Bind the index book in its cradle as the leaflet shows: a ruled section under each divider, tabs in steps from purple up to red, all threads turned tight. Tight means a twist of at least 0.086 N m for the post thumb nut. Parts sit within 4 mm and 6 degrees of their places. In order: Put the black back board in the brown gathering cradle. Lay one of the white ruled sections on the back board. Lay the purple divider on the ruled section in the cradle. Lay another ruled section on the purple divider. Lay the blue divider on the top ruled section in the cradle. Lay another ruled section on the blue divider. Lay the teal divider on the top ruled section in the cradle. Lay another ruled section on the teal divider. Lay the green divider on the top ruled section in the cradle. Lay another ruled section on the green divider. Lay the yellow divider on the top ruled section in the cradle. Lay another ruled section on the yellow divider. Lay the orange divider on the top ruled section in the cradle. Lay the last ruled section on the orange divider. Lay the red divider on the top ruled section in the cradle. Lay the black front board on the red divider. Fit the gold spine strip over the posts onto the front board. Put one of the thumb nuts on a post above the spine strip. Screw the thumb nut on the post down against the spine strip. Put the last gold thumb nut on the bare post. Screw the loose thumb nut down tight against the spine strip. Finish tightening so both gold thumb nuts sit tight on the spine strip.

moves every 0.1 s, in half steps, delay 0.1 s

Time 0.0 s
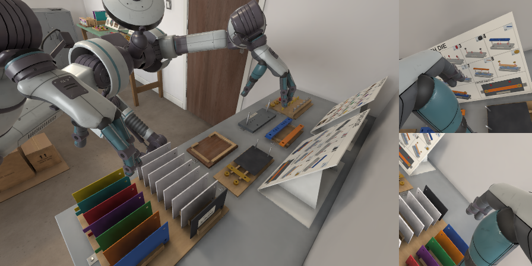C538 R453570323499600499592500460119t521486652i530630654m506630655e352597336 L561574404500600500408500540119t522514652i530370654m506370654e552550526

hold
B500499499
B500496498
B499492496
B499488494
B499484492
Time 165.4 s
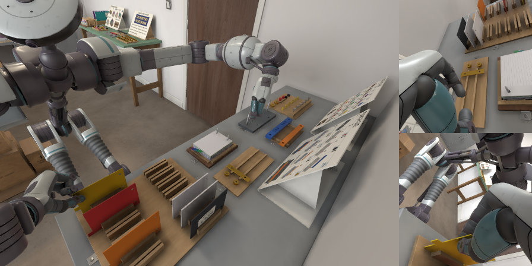C538 R420621331533583546446476581000t521548652i525564654m509554588e314602268 L562604421500600500530500595012t524465633i526419635m508446593e503572527

Rm500500496
R500498500m500500496
R500490500m500500496
R500480500
R500462500t503517494m500500496
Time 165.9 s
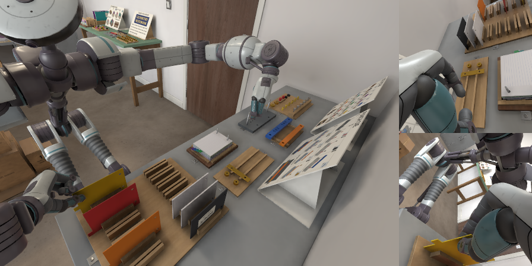C538 R420620331533583546446476581000t521548653i525564655m509554583e315602268 L562604421500600500530500595012t524465633i526419635m508446593e503572527

R500442500
R500424500
R501414502m500502498
R507416507498498497500e527468490
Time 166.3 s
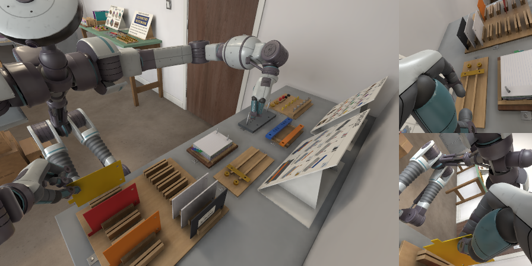C538 R420606331533583546446476581000t521548653i525564655m509554580e318597267 L562604421500600500530500595012t524465633i526419635m508446593e503572527

R517428517494498495500
R533454533488498489500
R546478548480498482500
R555494557475496478500
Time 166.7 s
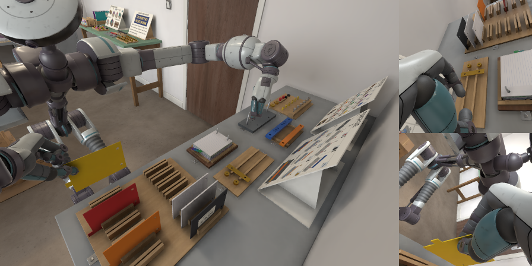C538 R425593336537584540444486582000t521548653i525564655m509556578e329592265 L562604421500600500530500595012t524465633i526419635m508446593e503573527

R559502559474496477500
R560506561474498477500
R561506562473498475500e576476503
R561506562473496475500
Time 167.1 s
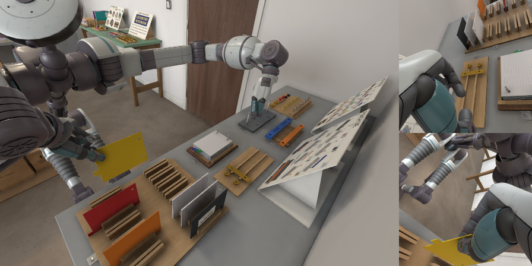C538 R439593348550583524442512580000t521548653i525564655m509556578e347588265 L562604421500600500530500595012t524465633i526419635m508446593e503573527

R560506561473496475500
R560508561473496475500
R560508561473496475500
R560508561474496474500
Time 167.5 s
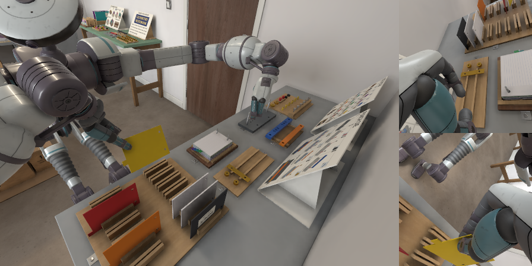C538 R451594359562578511443535575000t521548653i525564655m509556578e361584268 L562604421500600500530500595012t524465633i526419635m508446593e503573527

R562506559474496474500
R562508559473498475500e587464534
R561510562472498474500e584458536
R560514561472496474500
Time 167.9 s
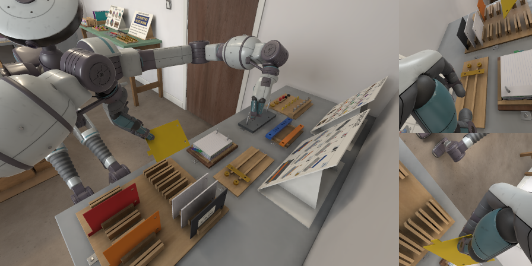C538 R465596372575566498450558564000t521548653i525564655m509556578e380577274 L562604421500600500530500595012t524465633i526419635m508446593e503573527

R559520559473496475500t504518493i503484494
R560530558473496475500
R560538558473496475500
R560544558473496475500
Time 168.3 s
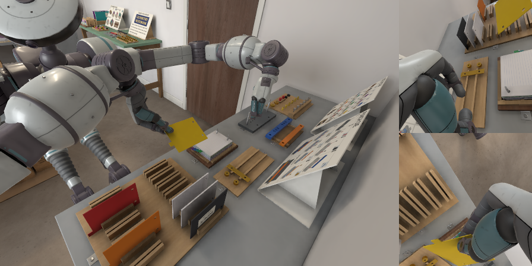C538 R479599385586550488461578548000t522548653i526564655m509556578e399571284 L562604421500600500530500595012t524465633i526419635m508446593e503573527

R560546558473496475500e578490565
R558546557474496477500
R555544554475496478500
R550542546479496481500
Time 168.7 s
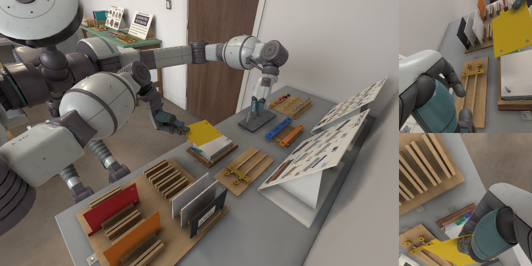C538 R494609399594529482476593528000t522548653i526564655m509556578e420570302 L562604421500600500530500595012t524465633i526419635m508446593e503573527

R538536537485498486500e544504552
R523526523493500493500
R511516512496498498500
R505510504
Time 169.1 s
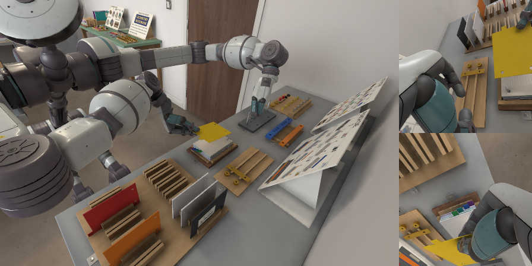C538 R502615406596519480484597518000t522548653i526564655m509556578e426571309 L562604421500600500530500595012t524465633i526419635m508446593e503572527

R501504502500500500500
hold
R500500500
hold
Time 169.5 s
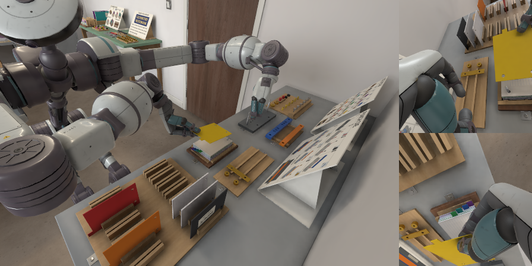C538 R502616406596519480484597518000t522548653i526564655m509556578e427572309 L562604421500600500530500595012t524465633i526419635m508446593e503572527

R503502500502500499500
R506508505
R510514510500500497500
R513518515502502496500
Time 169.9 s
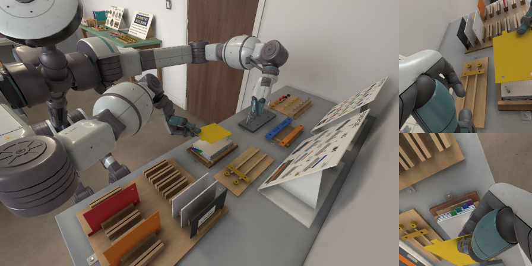C538 R503617407596518481485597518000t522548653i526564655m509556578e427573310 L562604421500600500530500595012t524465633i526419635m508446593e503572527

R511518512
R507518507502500499500
R503516505
R501516502
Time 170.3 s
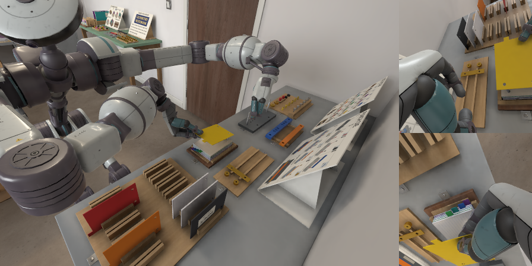C538 R505621409596517480487597520000t522548653i526564655m509556578e429577312 L562604421500600500530500595012t524465633i526419635m508446593e503572527

R498518501
R500520500e500506500
R500520500e501504502
R500518500
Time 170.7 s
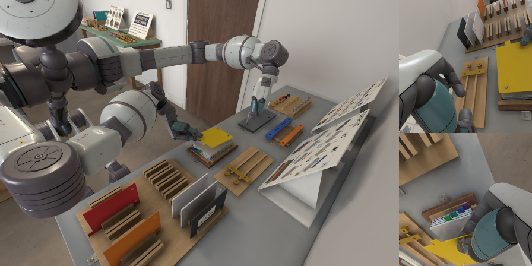C538 R505625409596517480487597520000t522548653i526564655m509556578e429578312 L562604421500600500530500595012t524465633i526419635m508446593e503573527

R498514501
R499508498
R499504498t505518493
R500502500
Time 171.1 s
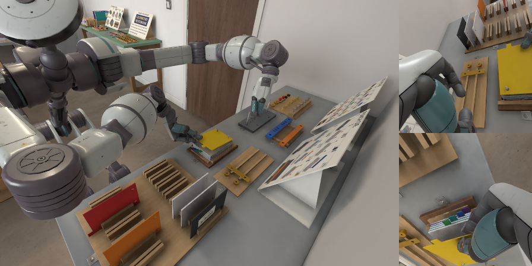C538 R505627409596517480486597520000t522548653i526564655m509556578e429580312 L562604421500600500530500595012t524465633i526419635m508446593e503573527

hold
hold
R500498500497500502500
R501496502493500505500
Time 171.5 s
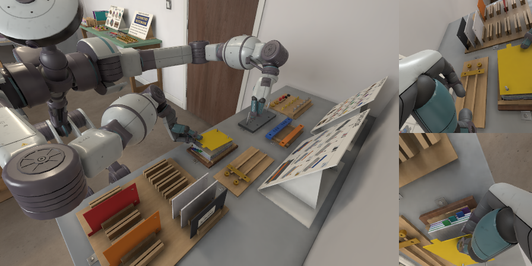C538 R505627409596518480486597519000t522548653i526564655m509556578e429579313 L562604421500600500530500595012t524465633i526419635m508446593e503573527

R501496502493500505500
R503496500493500505500t503513495i501488495
Rt501505499i500496499
R500500497t501500500i500501500
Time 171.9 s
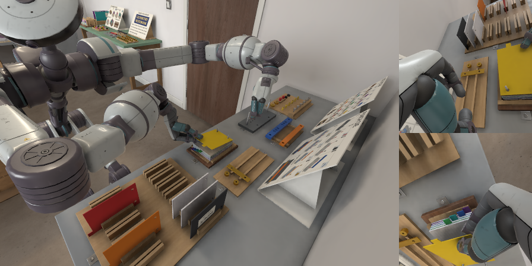C538 R505627409596520480483597515000t522547653i525564655m509556578e431577314 L562604421500600500530500595012t524465633i526419635m508446593e503573527

R499500496t501500500
R502500496501500502500t501499500i501500500
R502498499501500504500t500500499i499506501
R500498497501500509500t500499499i499507500
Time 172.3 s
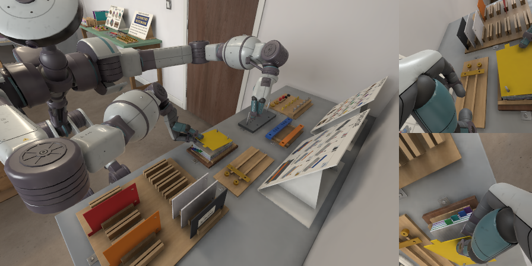C538 R505627409596521480482597515000t522544653i526564655m509556578e430577314 L562604421500600500530500595012t524465633i526419635m508446593e503573527

R502498496503500518500t500494499i498515500m500499504
R504496495505500524500t500493500i498517500m500498509e499488498
R503494493506500525500t500496501i499507500m500498509
R499496491507500524500m500500506
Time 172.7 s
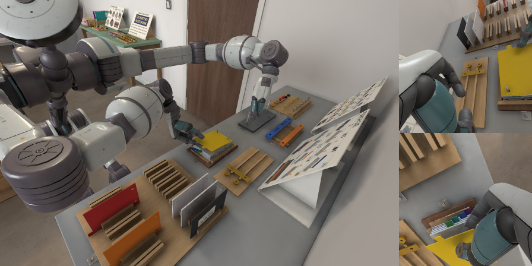C538 R506626408591537481467593518007t522539653i524578655m509554586e430575314 L562604421500600500530500595012t524465633i526419635m508446593e503573527

R492500486504500519500t499502501i499499500m500502504
R489496481503500515500i499499500m500500503
R483488480506502513500m500500503
R480480482511504512500i500499500
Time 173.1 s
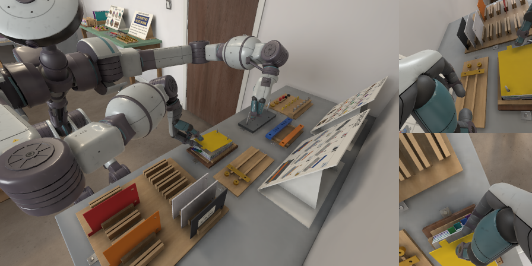C538 R503626404586549482455587522005t521540654i523577655m509555590e427576310 L562604421500600500530500595012t524465633i526419635m508446593e503573527

R478466483516506513500m500500502
R478454486523506515500m500500502e475498471
R477448485527508518500e472500468
R478450479528508519500e471508469
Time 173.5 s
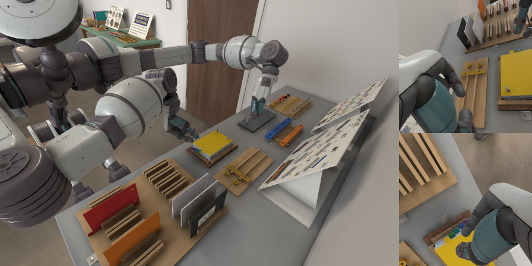C538 R497617401579560487447577537004t521541654i524576655m509555593e422575304 L562604421500600500530500595012t524465633i526419635m508446593e503573527

R483458463529508521500e462518461
R489466446531508520500
R494476426531508520500
R499482412528508519500
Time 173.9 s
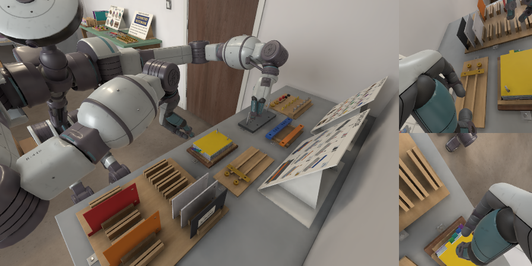C538 R494610390568573498440558555004t521541654i524576655m509555593e412581294 L562604421500600500530500595012t524465633i526419635m508446593e503573527

R500486407528510519500
R499488408528510519500
R499486408528508519500
R500486410528508519500
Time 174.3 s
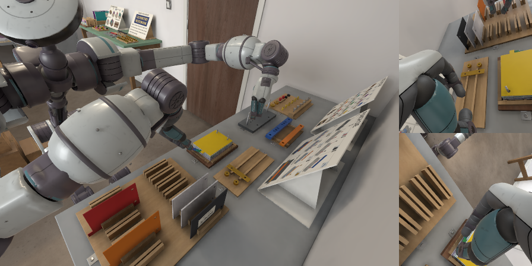C538 R493607370557582511437535569004t521541654i524576655m509555593e400588285 L562604421500600500530500595012t524465633i526419635m508446593e503572527

R501488408528508519500
R500490407528508519500
R499490408528508519500
R498492411528508519500
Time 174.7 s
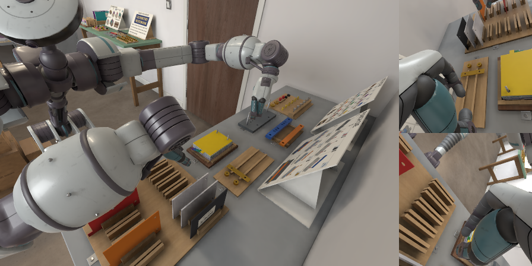C538 R492605351546585526438509578004t521541654i524576655m509555593e392593281 L562604421500600500530500595012t524465633i526419635m508446593e503572527

R498500418525508519500
R497510426523508518500
R494520436522508517500
R492526447520508515500
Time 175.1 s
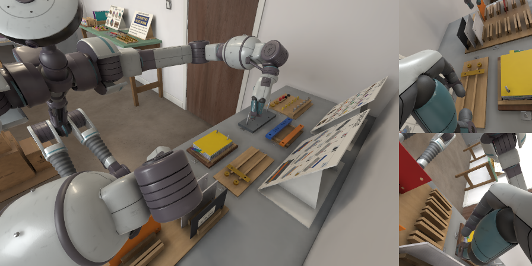C538 R491606335536584540443486581004t521541654i524576655m509555593e388598280 L562604421500600500530500595012t524465633i526419635m508446593e503572527

R494522460515504511500
R497514475509502506500
R497506490
hold
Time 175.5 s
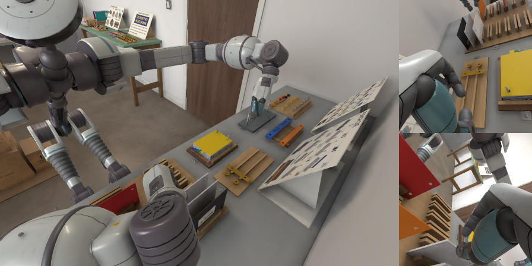C538 R489610329532582547446476580004t521541654i524576655m509555593e386602279 L562604421500600500530500595012t524465633i526419635m508446593e503572527

hold
hold
R500506500
R501514502501500502500
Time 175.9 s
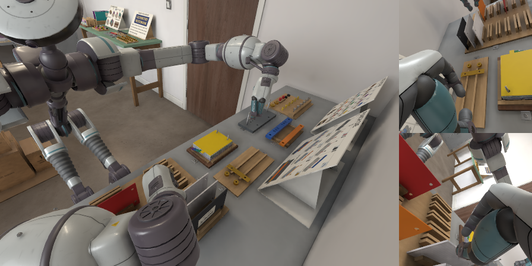C538 R489610329533583546446476581004t521541654i524576655m509555593e386602279 L562604421500600500530500595012t524465633i526419635m508446593e503572527

R501524502
R500530503t500503500i500497500
R498534501t500506500i501494500
R500536500t500506500i501494500
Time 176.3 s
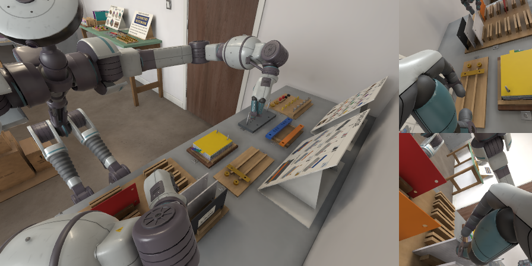C538 R489616329532582547446475580001t521543654i524574655m509555593e385605280 L562604421500600500530500595012t524465633i526419635m508446593e503572527

R500528500t500506500i501494500
R500518500t500506500i501494500
Rt501505498i501495498
Rt502512495i502488495m500500497
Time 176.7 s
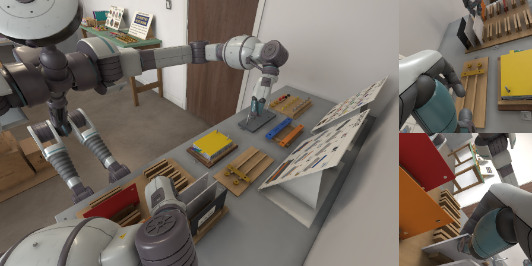C538 R489620329532582547446475580000t521548654i525569656m509555593e384607280 L562604421500600500530500595012t524465633i526419635m508446593e503572527

Rt503519492i503481491m500499496
Rt503521492i504479491
R500500500m500500496
Rm500500496
